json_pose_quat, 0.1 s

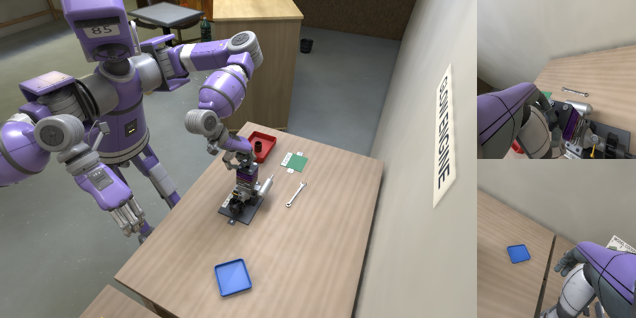R 428 -273 262, 0 0 -100, 100 -1 0, 69, tips 15 5 125, 21 89 125, 4 89 126, -12 89 122. L 474 90 158, 0 -1 -100, -50 -87 1, 4, tips 17 -33 106, 18 -61 108, 6 -43 74, -10 -40 66. Base. Camera 876 -425 796, -46 58 -68, 79 61 -1
{"right": {"position": [0.428, -0.273, 0.262], "rotation": [0.001, -0.710, -0.705, 0.002], "gripper": 0.069, "thumb": [0.015, 0.005, 0.125], "index": [0.021, 0.089, 0.125], "middle": [0.004, 0.089, 0.126], "ring": [-0.012, 0.089, 0.122]}, "left": {"position": [0.474, 0.090, 0.158], "rotation": [0.003, 0.966, -0.258, -0.001], "gripper": 0.004, "thumb": [0.017, -0.033, 0.106], "index": [0.018, -0.061, 0.108], "middle": [0.006, -0.043, 0.074], "ring": [-0.010, -0.040, 0.066]}, "base": [0.000, 0.000, 0.000]}

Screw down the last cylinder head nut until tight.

{"right": {"rotation": [0.002, -0.709, -0.705, 0.001], "ring": [-0.012, 0.088, 0.122]}, "left": {"position": [0.474, 0.089, 0.157], "rotation": [0.000, 0.995, -0.095, -0.004], "index": [0.019, -0.061, 0.108], "middle": [0.006, -0.043, 0.075], "ring": [-0.010, -0.040, 0.065]}}
